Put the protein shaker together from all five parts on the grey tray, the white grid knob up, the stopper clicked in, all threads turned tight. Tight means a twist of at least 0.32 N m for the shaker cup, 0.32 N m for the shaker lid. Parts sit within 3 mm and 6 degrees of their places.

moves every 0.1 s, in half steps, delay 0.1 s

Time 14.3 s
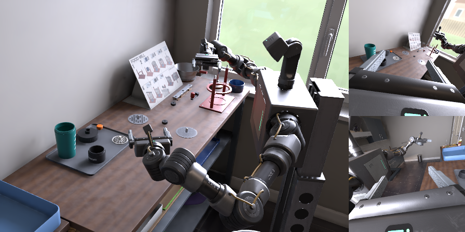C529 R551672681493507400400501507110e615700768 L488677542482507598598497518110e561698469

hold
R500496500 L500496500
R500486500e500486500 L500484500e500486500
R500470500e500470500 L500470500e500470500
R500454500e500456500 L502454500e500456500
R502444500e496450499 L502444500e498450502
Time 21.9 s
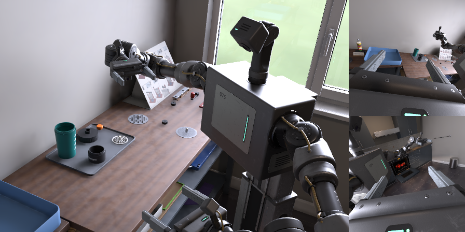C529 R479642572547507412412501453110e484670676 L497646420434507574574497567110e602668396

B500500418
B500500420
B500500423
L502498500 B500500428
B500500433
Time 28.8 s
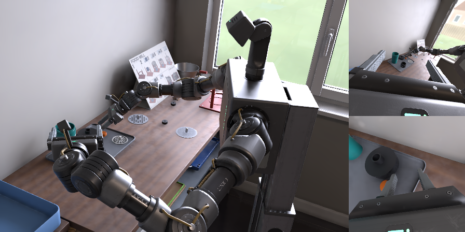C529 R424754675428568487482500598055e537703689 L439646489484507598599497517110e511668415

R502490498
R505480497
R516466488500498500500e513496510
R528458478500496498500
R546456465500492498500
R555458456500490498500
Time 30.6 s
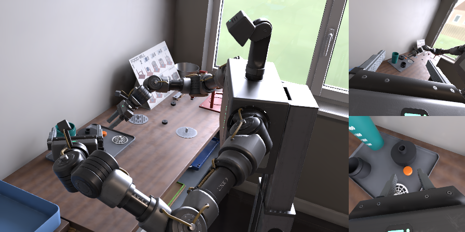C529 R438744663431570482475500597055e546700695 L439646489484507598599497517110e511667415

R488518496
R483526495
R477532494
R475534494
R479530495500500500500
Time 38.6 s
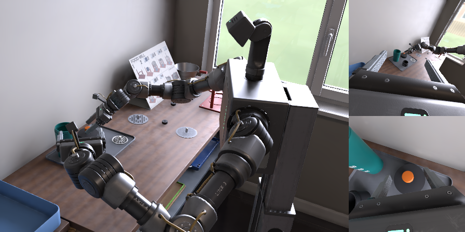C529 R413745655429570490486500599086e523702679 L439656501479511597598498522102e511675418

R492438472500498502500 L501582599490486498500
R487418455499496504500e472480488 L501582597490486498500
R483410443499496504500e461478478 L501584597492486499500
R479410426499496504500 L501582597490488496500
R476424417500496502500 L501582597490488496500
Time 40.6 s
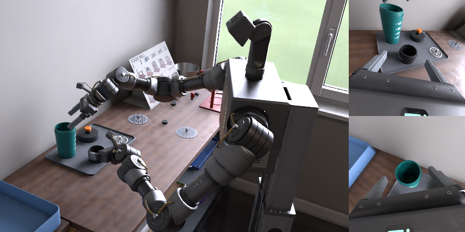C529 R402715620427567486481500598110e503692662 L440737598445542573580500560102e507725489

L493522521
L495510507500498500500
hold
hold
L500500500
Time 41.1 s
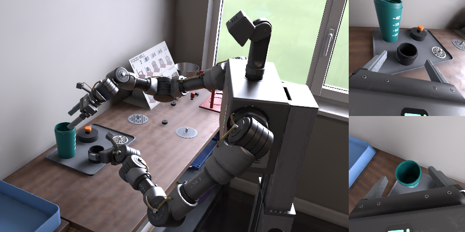C529 R402715620427567486481500598110e503692662 L439741602444542571579500562102e507725495

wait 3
R498506500 L497502504
R494512499 L495506509
R488526498 L489514517
R482536497 L484522524
R476544498 L479528529
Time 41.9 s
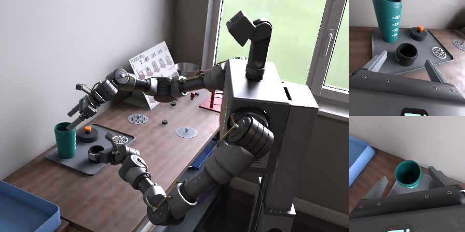C529 R400718620427567486481500598110e503693661 L438743604444542571579500562102e507725497

R474546498 L479530533
R476544496 L477530533
R483536495 L477526531
R488524498 L480524525
R492516499 L485520520
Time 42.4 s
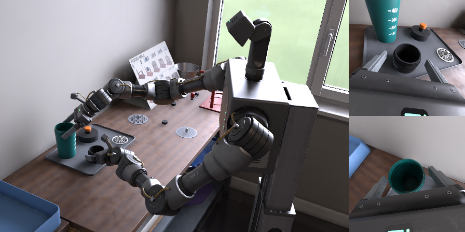C529 R395728619427567486481500598110e502694658 L433750611444542571579500562102e505722507

L490514515
L493508509
L497504506
hold
R500500500
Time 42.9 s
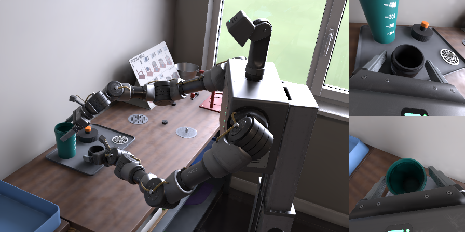C529 R394730619427567486481500598110e502695657 L430753615444542571579500562102e504720512

hold
hold
hold
R500498500500500500471 L500500500500500500465
hold
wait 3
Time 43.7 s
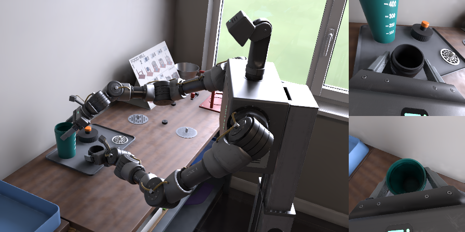C529 R393730619427567486481500598088e502695657 L430753615444542571579500562081e504720512

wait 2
R502500500500500500492
R502496498
R502490498e500504498 L500502498
R509474497
R519456495500498500500
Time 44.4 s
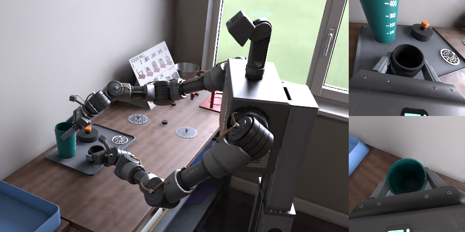C529 R394730619427567486481500598088e502695657 L430753615444542571579500562075e504720512

R536440491500494500500
R554430488500492500500
R573434485498490500500
R586446481498490498500
R594470480500492498500
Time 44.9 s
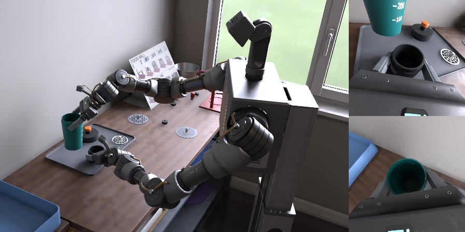C529 R404716617427566483477500597088e504694662 L430753615444542571579500562075e504720512

R596490480
R588506483e527504537
R571516485500498498500e524492544
R548518491e517488535 L500502500
R525516494e509492522
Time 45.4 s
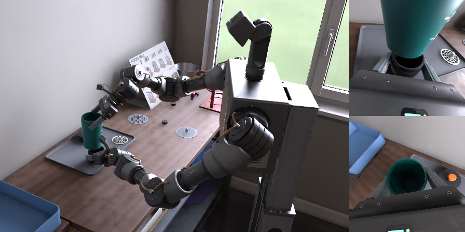C529 R425713613428566480474500596088e509695670 L430753615444542571579500562075e504720512

R509512497e505492517
Re500488512
hold
R502500500500498500500
hold
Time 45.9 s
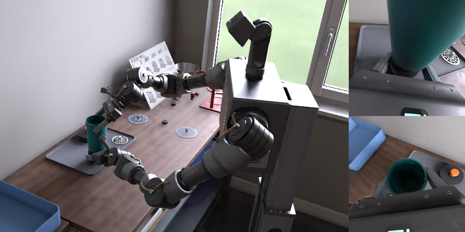C529 R429716612429567480473500596088e511693673 L430753615444542571579500562075e504720512

R500500500
hold
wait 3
R498502500
R494506499
R496510499
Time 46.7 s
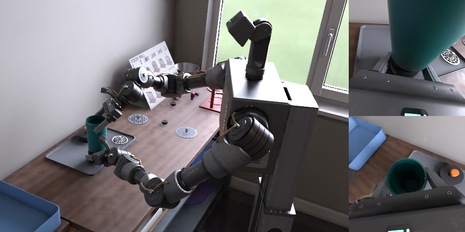C529 R429716612429567479472500596088e511693674 L430753615444542571579500562075e504720512

R498512500
R500512500
R500510500
R500506500
R500504500
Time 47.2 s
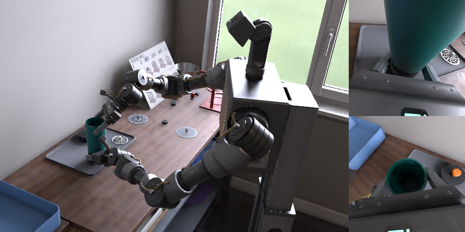C529 R428718612429567479472500596088e512694673 L430753615444542571579500562075e504720512

hold
hold
R500504500500500500516
hold
R500502500
hold
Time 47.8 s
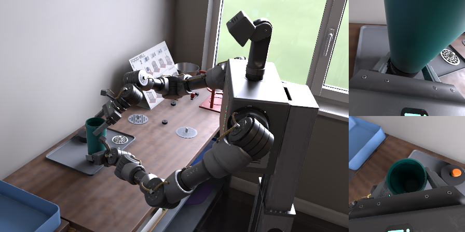C529 R428718612428567480472499596089e512695673 L430753615444542571579500562075e504720512

hold
hold
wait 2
R502494500500500498500
R504488501501500496500
R506480501504498490500e472458496
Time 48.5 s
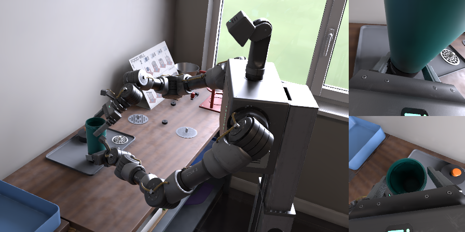C529 R428718612429567480472500596104e512694673 L430753615444542572579500562075e504720512

R510472502509496483500e456430495
R510466504516490476500e444400493
R510468502525482467500e437364490
R508474503530474462500e438340480
R505480505535466459500e445336465
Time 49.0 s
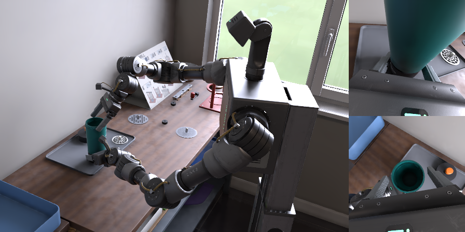C529 R431711612444581483463493593104e502676672 L430753615444542572579500562075e504720512

R503486505535456459500e452360446
R502488502534448461500e460380431
R502490500530438464500e467396424
R500494500527428468500e474400417
R500498500522420473500e481408414
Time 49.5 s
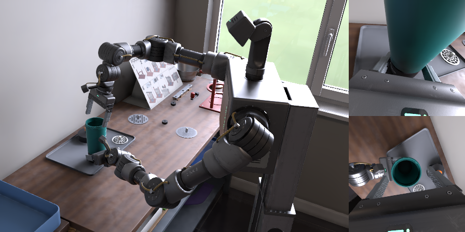C529 R431708612479597493425488565104e490643659 L430753615444542572579500562075e504720512

R502502502520416477500e487420413
R502512502515418480500e490448422
R502524502508424485500e489482440
R502538502504436490500
R500542502503448494500
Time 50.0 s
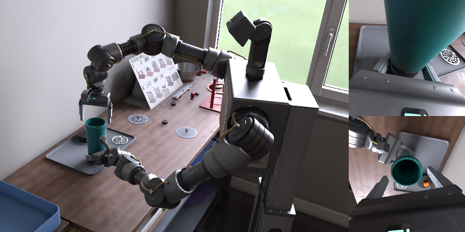C529 R431711612498600499400498503104e487627640 L430753615444542572579500562075e504720512

R502540502502462498500
R500530500500474500500
R500518502500486500500
R500508500
hold
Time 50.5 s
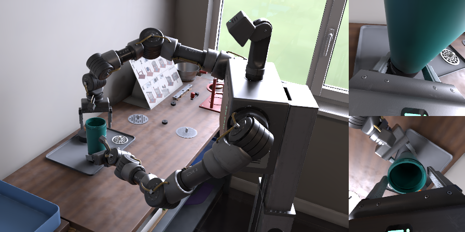C529 R431718613500600500403500477104e486630638 L430753615444542572579500562075e504720512

hold
hold
R500500502500500500477
hold
hold
hold
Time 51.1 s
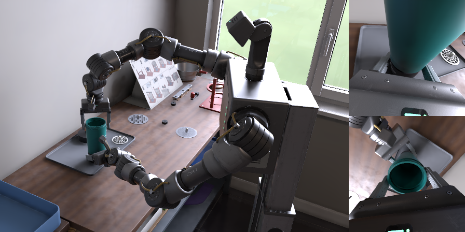C529 R432718613500600500403500477088e486630638 L430753615444542572579500562075e504720512

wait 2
R500500500500500500492
hold
R500500500500504500500
R500502500500528500500
R500504500500558500500
R502506500500590500500
R502506500500612500500e499514508
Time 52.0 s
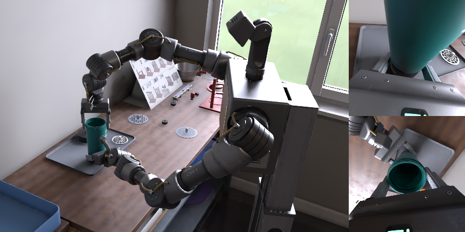C529 R432719613500600500400500495088e485631638 L430753615444541572579500561075e504720512

R502506498500622500500e499506504
R502506498500626500500e500502502
R500506498500626500500e500504502
R500506498500626500500e500500500
R500506498500626500500
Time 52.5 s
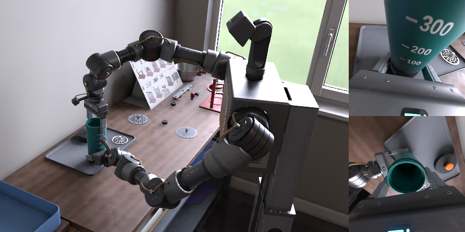C529 R432719612500600500442500581088e485633639 L430753615444541572579500562075e504720512

R500506498500626498500e499504496
R498506498500626498500e500502498
R498506498500626498500e499500494
R498506498500626500500e499500496
R498506498500626500500
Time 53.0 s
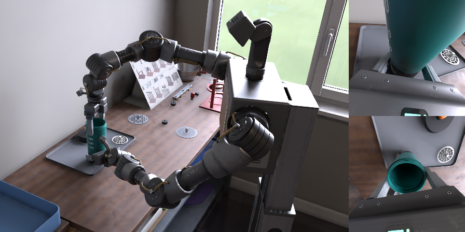C529 R432719612500600500533500594088e485633638 L430753615444542572579500562075e504720512

R498506498500628498500e499504496
R496506499500626498500e499502494
R496506499500626498500e499502494
R498506500500626498500e499506496
R498506502500626498500e499504496
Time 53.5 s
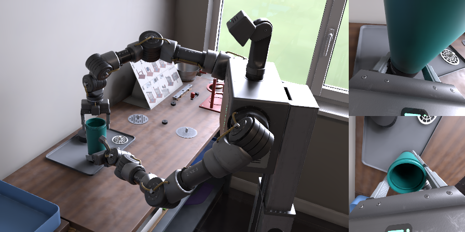C529 R432719612500600500600500507088e485634638 L430753615444542572579500562075e504720512

R498506502500626498500e500504500
R498506502500624498500e499504496
R498506502500626498500e500500498
R500506502500626498500e500502500
R500506502500624500500
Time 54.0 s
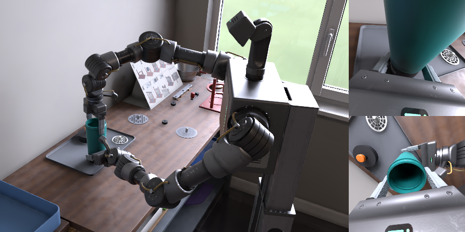C529 R431719612500600500555500416088e485634637 L430753615444542572579500562075e504720512

R500506502500608500500e499512506
R500506502498586500500e500502502
R500504502498552500500
hold
hold
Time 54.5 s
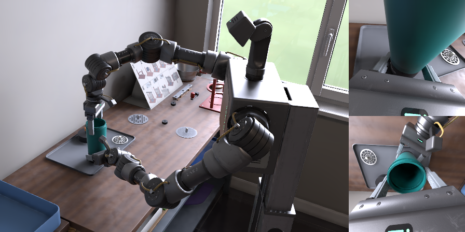C529 R431719612500600500478500402088e485634638 L430753615444542572579500562075e504720512

hold
R500504500500500500513
R500502498
R502500498
R502498498498496500500
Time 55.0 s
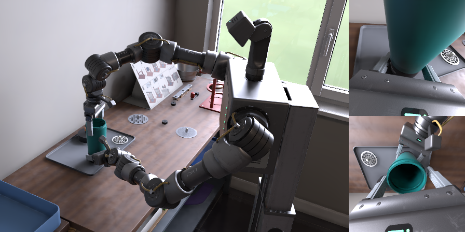C529 R431720612500600501476501403101e485634638 L430753615444542572579500562075e504720512

R502498500498472500500
R500500500500444500500
R500500500500412500500
R498500500500392500500e504474490
R500498500500382500500
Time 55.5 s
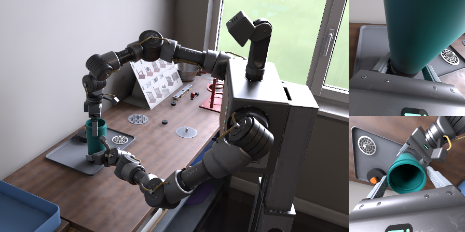C529 R432719612500600500519500402101e485633638 L430753615444542572579500562075e504720512

R500500500500380500500e505480497
R500500500498380500500e502496502
R500500500498378500500e500502502
R498500502500380502500
R500500500500378502500e500498500
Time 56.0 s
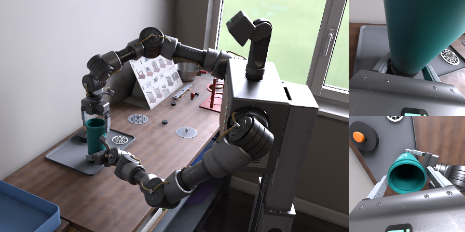C529 R432719612500600500593499464101e486629637 L430753615444542572579500562075e504720512

R500500500500378502500e498504500
R500500500500380500500e500502500
R498500500500378500500e500500498
R500500500500378500500e500498498
R500500500500378500500e500500500
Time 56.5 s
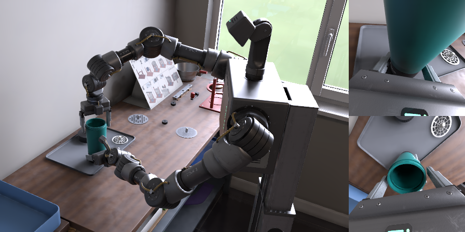C529 R432719612500600500579500562101e486629636 L430753615444542572579500562075e504720512

R500500500500378502500e500500502
R498500500500378502500
R500502500500380500500e502496500
R500500500500378500500e500504502
R500502500500380500500e499510506
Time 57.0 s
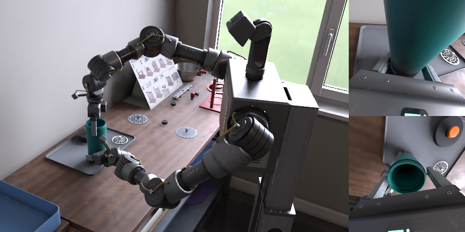C529 R432719612500600500487500599101e486628636 L430753615444542572579500562075e504720512

R498500502500396500500
R500500500500418500500e500498498
R500498500500452500500
R500500500
hold
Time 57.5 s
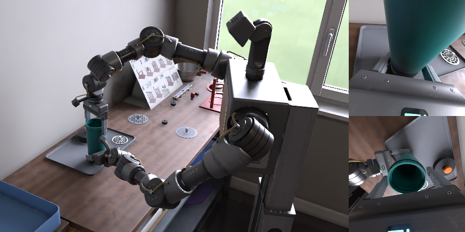C529 R432719612500600500427500568101e486628636 L430753615444542572579500562075e504720512

hold
hold
R500500500500500500480
hold
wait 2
R500500500500506500500
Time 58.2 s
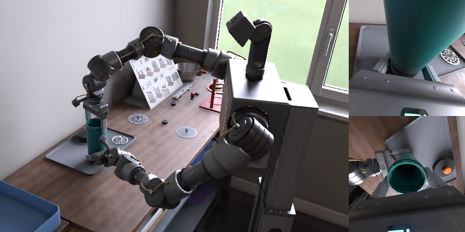C529 R432719612500600500427500568089e486628636 L430753615444542572579500562075e504720512

R498502500500528500500
R498506500500556500500
R500506500500588500490
R500506500500608500500
R498506500500618500500
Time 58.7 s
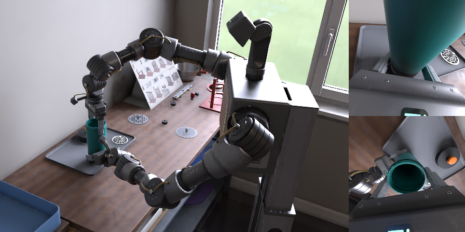C529 R432719612500600500454500589089e485631637 L430753615444542572579500561075e504720512

R500506500500624500500e497520506
R500506500500622500500e499508504
R500506500500622500500e500504502
R498506500500622498500e500502498
R498506502500624498500e500500498
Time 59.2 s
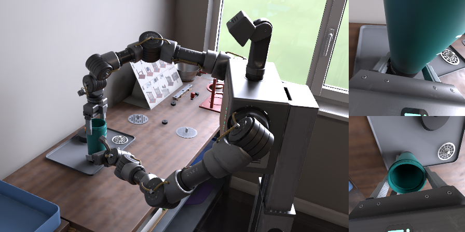C529 R432719612500600500550500586089e485634638 L430753615444542572579500561075e504720512

R500506500500622500500e500500500
R500506500500624500500e500504502
R500506500500622500500e498508500
R500506500500624498500e500504500
R500506502500624498500e500502500
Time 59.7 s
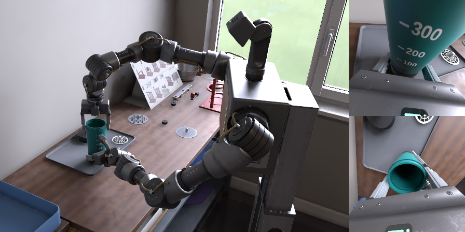C529 R432720612500600500600500501089e485634638 L430753615444542572579500561075e504720512

R500506502500622498500e500502500
R498506500500622500500e500502500
R498506500500624500500e500502500
R498506500500624500500e500506502
R498506500500620500500e498504498
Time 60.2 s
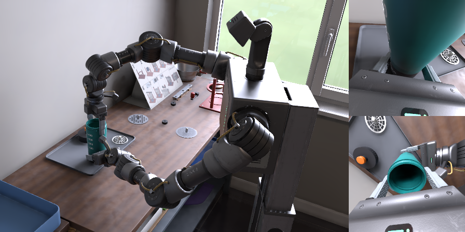C529 R432720612500600500561500421089e485634638 L430753615444542572579500561075e504720512

R500506500500606500500
R500506500498584500500
R500506502498552500500
R498506502498524498500
L498502500500496500490
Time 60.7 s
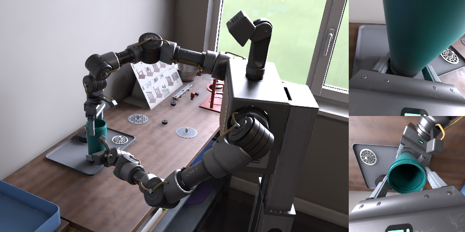C529 R432720612499600501480500402089e485636639 L430753615445542572580500560075e503719512

hold
hold
hold
hold
hold
R498504500500502500521
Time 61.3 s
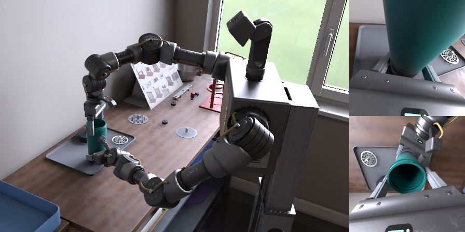C529 R432720612500600500478500403089e485636638 L430753615445542572580500560075e503719512

hold
R498502500498500500500
R500496500
R500486500500498500500
R500476500e506472501
